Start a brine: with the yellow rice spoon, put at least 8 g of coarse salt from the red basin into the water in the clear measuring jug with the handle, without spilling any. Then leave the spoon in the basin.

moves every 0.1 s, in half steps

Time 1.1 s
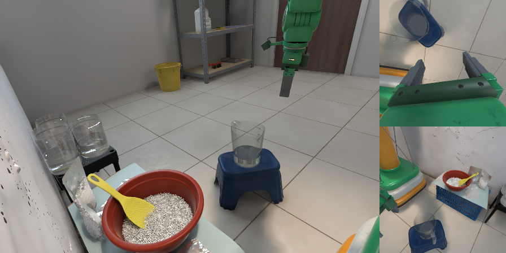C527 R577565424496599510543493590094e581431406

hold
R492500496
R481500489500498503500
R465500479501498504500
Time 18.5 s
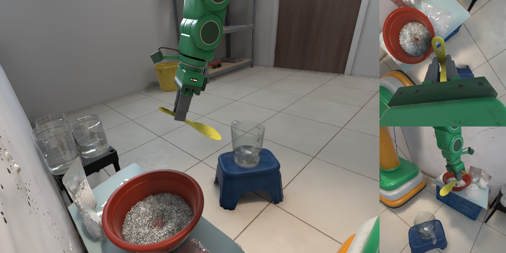C527 R484561377466594493479499598019e514430380

R434504455500520497500
R429504452499520498500
R423504448499520498500
R425504447497520500500
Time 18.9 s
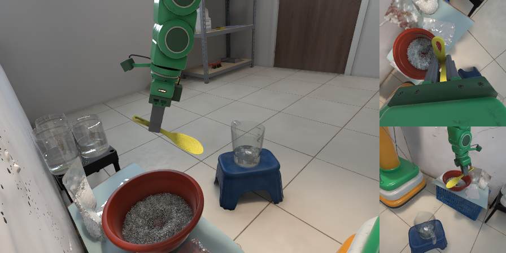C527 R468562366467594498494500600019e499431365

R428504448493518501500
R429504446491516502500
R431506448490516503500
R432508449489516506500
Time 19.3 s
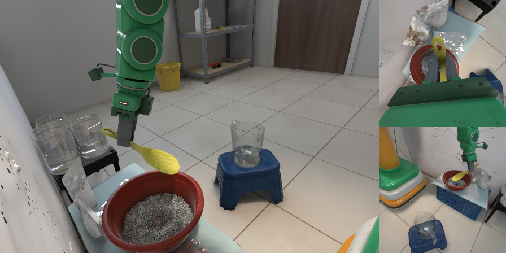C527 R453564354467594496507507600019e485433353

R436518454489514506500
R445540462491512505500
R460562473494508505500
R481578489
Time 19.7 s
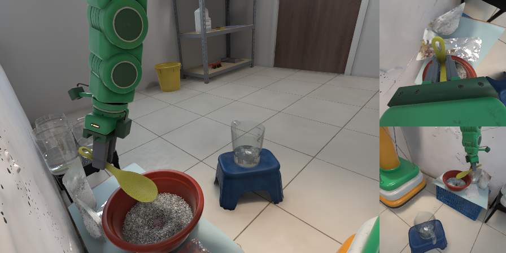C527 R441573345464593493516514598019e478444345

R491578502
R502570503
R499550506
R505538503
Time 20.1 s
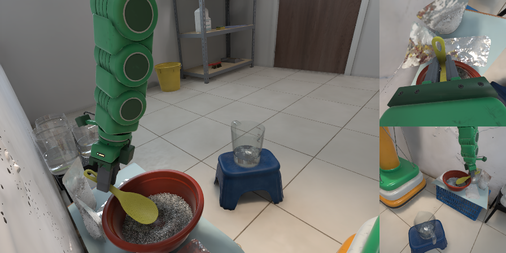C527 R440588345463593493516514598019e480460344

R505522503
R502508503
hold
R498500501
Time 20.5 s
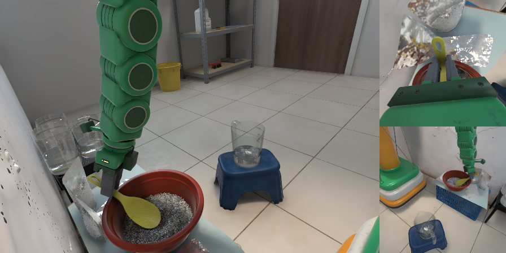C527 R441591345463593493516514598019e481463344

hold
hold
hold
hold
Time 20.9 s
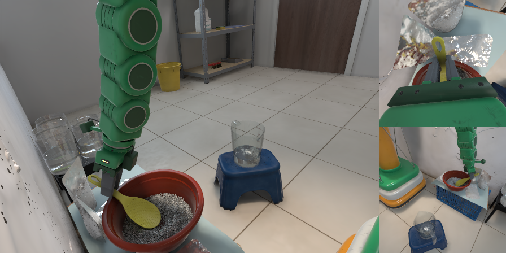C527 R441591345463593493516514598019e481463344

hold
hold
hold
R500500500500500500514
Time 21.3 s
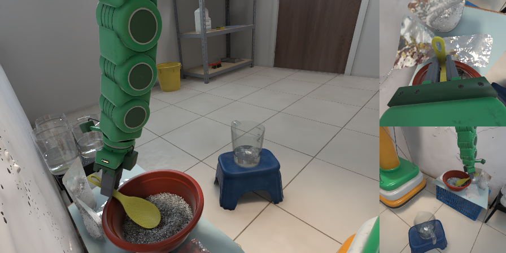C527 R441591345463593493516514598019e481463344

hold
hold
hold
R501496502
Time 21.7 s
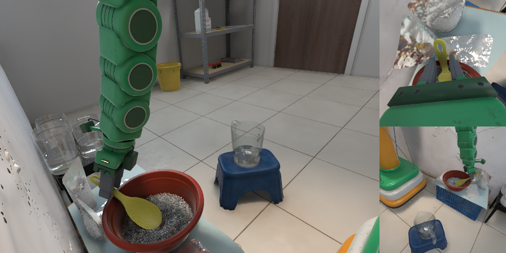C527 R441591345463593493516514598033e481463344

R504486502
R511472501
R518454504
R525442503500500500540
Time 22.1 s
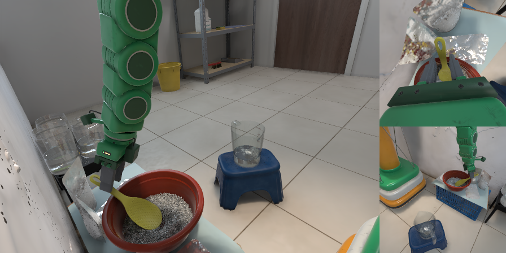C527 R443585346462592493516514598033e480456345

R527436502500500497540
R530428496500500497540
R531418494499500498540
R530418489498500497531
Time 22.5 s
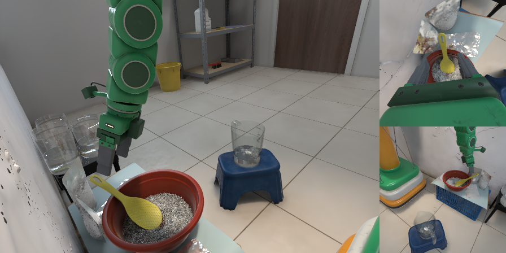C527 R449568346462592494517513598077e484439346

R525424490
R523438490
R517458492e516458513
R509476495e505476509
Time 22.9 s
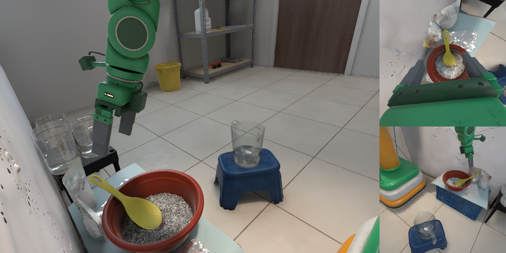C527 R453555344463593494517513598094e489426349

R506488498
hold
hold
hold
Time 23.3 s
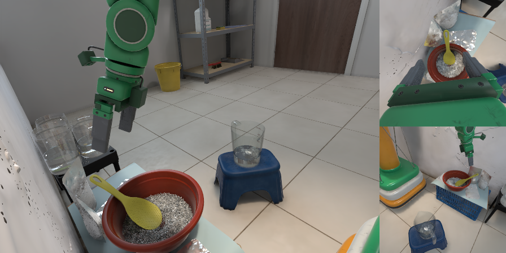C527 R454553343463593493516513598094e489424349

hold
hold
hold
hold
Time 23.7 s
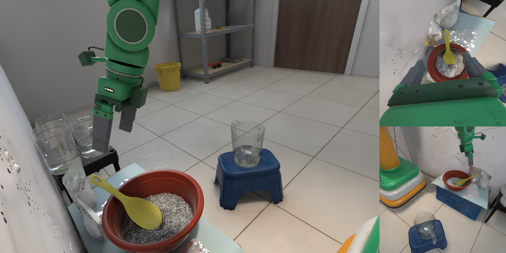C527 R454554343463593493516514598094e489424349

hold
hold
hold
hold
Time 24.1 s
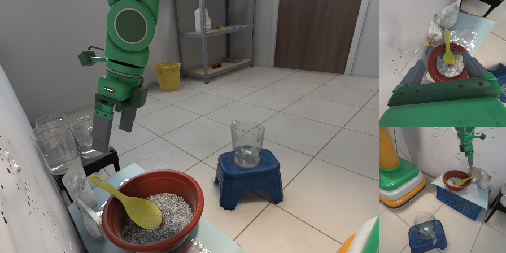C527 R454554343463593493516514598094e489424349

hold
hold
hold
hold
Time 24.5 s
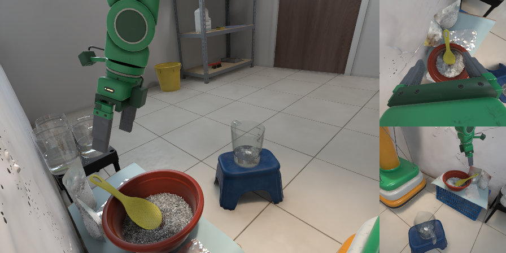C527 R454554343463593493516514598094e489424349

R500500500
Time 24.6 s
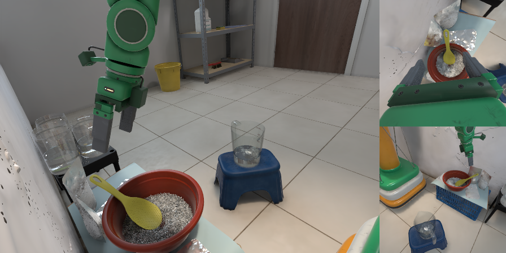C527 R454554343463593493516514598094e489424349

done
